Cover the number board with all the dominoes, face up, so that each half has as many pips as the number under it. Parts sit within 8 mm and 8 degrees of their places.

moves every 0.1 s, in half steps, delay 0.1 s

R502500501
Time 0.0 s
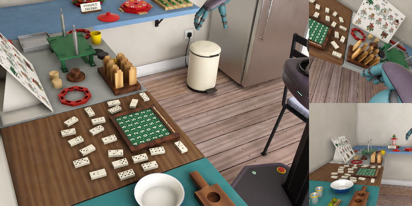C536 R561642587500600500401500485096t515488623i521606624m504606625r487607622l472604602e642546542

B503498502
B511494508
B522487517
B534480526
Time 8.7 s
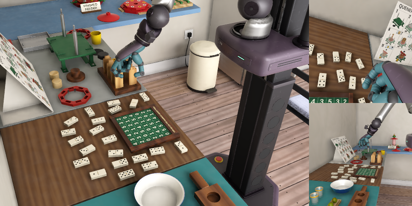C536 R481663510508599485400508502022t516521606i517573608m506543574r490540566l479539560e530540567

R493600380512576505500
R495600381512574502500
R495600384513574500500e439640335
R493600383511574499500
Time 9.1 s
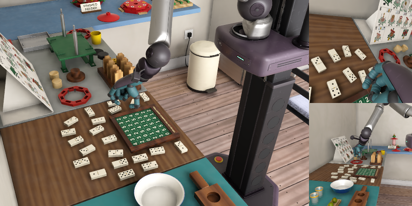C536 R478680489500599489411505545022t516521606i517573608m506543574r490540566l479539560e510562543

R493602383513576497500
R492598384511574496500
R494586401508564496500
R494566422505550497500
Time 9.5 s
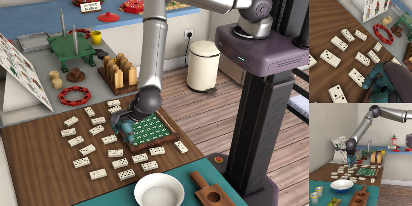C536 R477698469499600497439501579022t516521606i517573608m506543574r490540566l479539560e506587516

R495538456503530500500
R495516481
hold
hold
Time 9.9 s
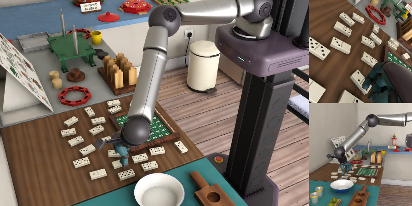C536 R476707459500600500459499591022t516521606i517573608m506543574r490540566l479539560e510603503

R500498503
hold
hold
R499498504
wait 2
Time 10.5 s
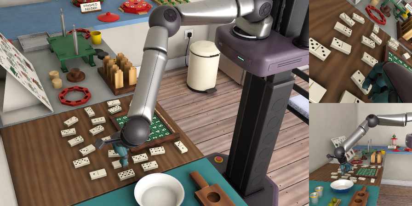C536 R476707459499600500459500591022t516521606i517573608m506543574r490540566l479539560e510603503

hold
hold
R487496494
R473496483500500497500
R461496475
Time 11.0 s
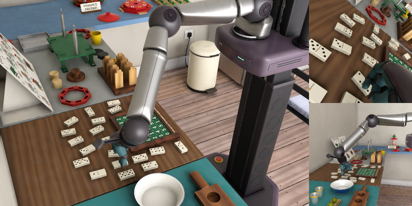C536 R474706458499600500458500591022t516521606i517573608m506543574r490540566l479539560e510603503

R462498474
R473496483
hold
hold
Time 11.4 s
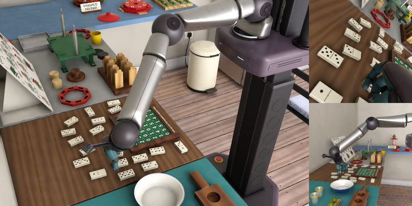C536 R469706454501600500459500591022t516521606i517573608m506543574r490540566l479539560e513608499

hold
hold
R500504500499500502500
R500508500
R500512500500500503500
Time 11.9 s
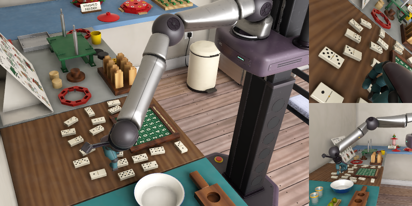C536 R468706454500600500459500591022t516521606i517573608m506543574r490540566l479539560e513608499

R500512500
R502512501
R500512503
R500510503
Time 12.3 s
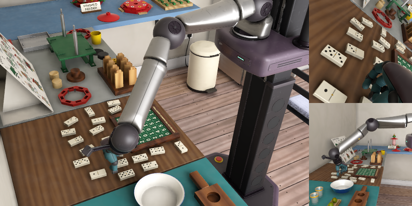C536 R468709454499600500459499591022t516521606i517573608m506543574r490540566l479539560e514610497

R500510503
R502512501
R502512501
R502510501
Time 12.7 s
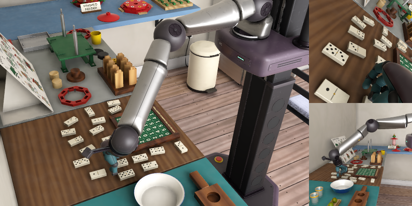C536 R468711454499600500459500591022t516521606i517573608m506543574r490540566l479539560e514612497

R500506503
R502506504
R502506504
R500506503
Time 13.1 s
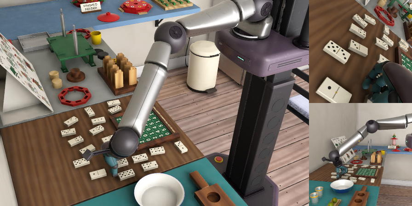C536 R468713454499600500458500591022t516521606i517573608m506543574r490540566l479539560e515613496

R502504501
R502506501
hold
R500506503
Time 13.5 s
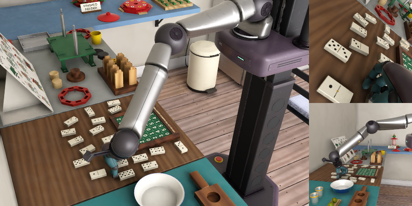C536 R468714454499600500459499591022t516521606i517573608m506543574r490540566l479539560e515614496

R500506503
R500506503
R500498503
hold
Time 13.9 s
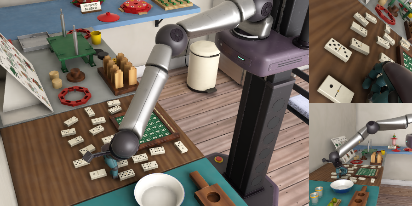C536 R468714454499600500459499591022t516521606i517573607m506543574r490540566l479539560e515615496

hold
hold
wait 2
R503472503498500499500i500501501
R505446504
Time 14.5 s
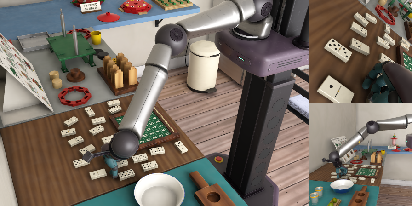C536 R468714454499600500458499591022t516521606i517572607m506543574r490540566l479539560e515615496

R515434513
R532448521t500502500i500498500
R542480527t501505499i501494498m500500499r500500499l500500499
R544506529t500503500i500496500m500501500l500499500
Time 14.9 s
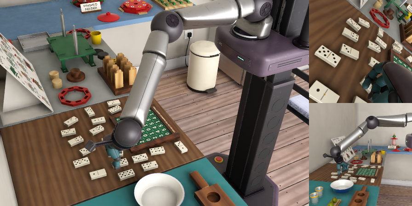C536 R471705456500600500458500591021t516522606i517572608m506543574r490540566l479539560e512606500

R530516520t501506498i501494497m500500498r500500498l500500499
R515512513t500500501i500500501m500500501r499500500l500500501
Rt500503499i501495499m500500499r500500499l500501499
R502500504t500498501i500502501m500500501r500500501l500500501
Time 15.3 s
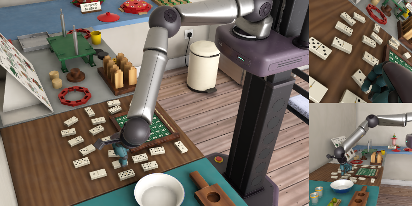C536 R476707458500600500458500591014t517526606i517567607m506543574r490540565l478539559e510603503

hold
R502500501i499503501
R502512501
R502524501
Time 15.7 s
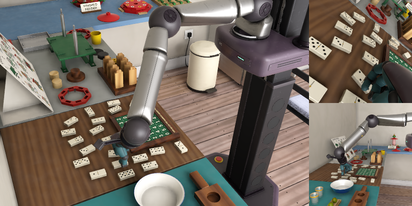C536 R476707458500600500459500591016t517525606i517569608m506544574r490540566l478539560e510603503

R500530503
R499524502
hold
Rt500505500i500495500
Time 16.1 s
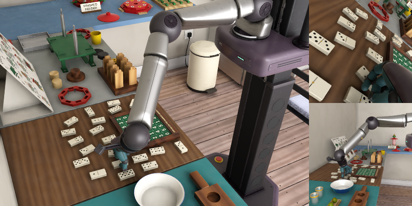C536 R476712458500600500459500591016t517525606i517569608m506544574r490540566l478539560e511607502

hold
R499498502i500495500
Ri501495500
Rt500499499i500498499l501500499
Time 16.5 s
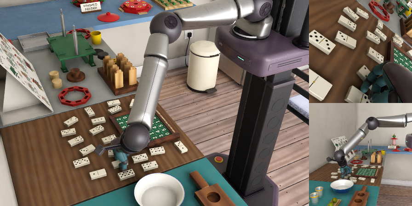C536 R476712458500600500459500591010t517529607i517565608m506544574r490540566l478539560e511607502

R502500501t501502498i501496497m500500498r500501498l501500498
Rt501505497i501495496m500500497r500500497l501500497
Ri501495498m500500497r500500497
R500494503t500506498i501493498m500500497r500500497l501500497
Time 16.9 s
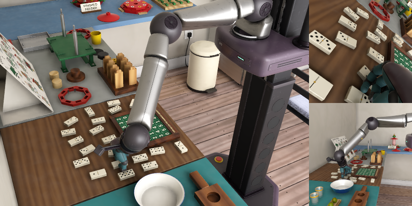C536 R476712458500600500459500591011t518529606i518564607m506544572r490540564l479539558e511608501

R500478503m500500497r500500497
R503456505501496498500m500500497r500500497l500500498
R516444518500480500500m500500497r500500497l500500498
R533444538500460500500
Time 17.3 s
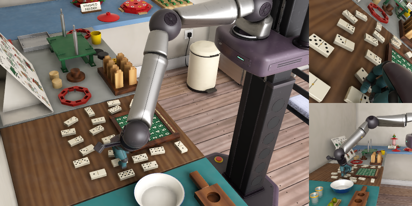C536 R476708458500600500457500590010t518529607i518564608m506544568r490540560l479539555e511605502

R554462563500434500500m500500497r500501497l500501498
R570478582500416500500
R582494592501402498500m500500497l500501498
R589498597501396498500e494418570
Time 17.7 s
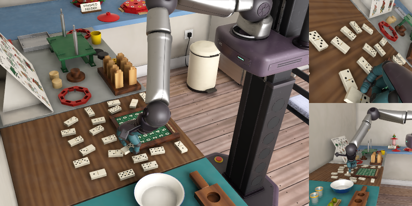C536 R484702468499600500426499567010t518529607i518564608m506544565r491541557l479540552e507590512

R593500598500394497500m500501498r499501499l500501499e496432574
R593500598500394497500e497446573
R593498598500394497500e496460580
R591500594498396499500r500502499l500501500e494474586
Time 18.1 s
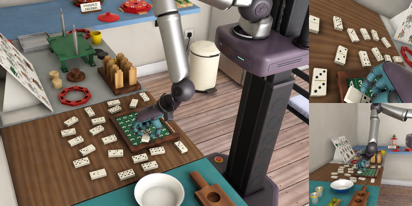C536 R499702485500600500401500511011t518529607i518564608m506545563r490541556l478541551e506577524

R583508582498408499500e491496583
R567516566498426499500e490514575
R543516539498452499500e492518550
R520510519e495512527
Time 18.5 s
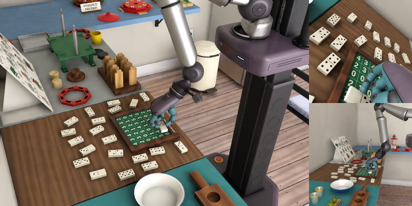C536 R513704499501600501408501460011t518529607i518564608m506545563r490543556l478542551e505574538

hold
hold
hold
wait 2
R501498498
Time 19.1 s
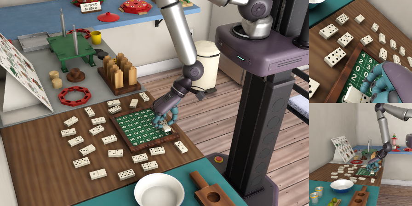C536 R514705500501600500411501455011t518529607i518564608m506545563r490543556l478542551e504576541

hold
R501500498
hold
hold
hold
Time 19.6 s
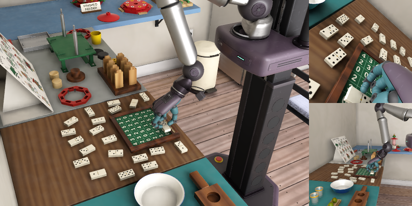C536 R514705500501600500411501455011t518529607i518564608m506545563r490543556l478542551e504576541

R503508500500500503500
R504516501
R506522499
R504520501
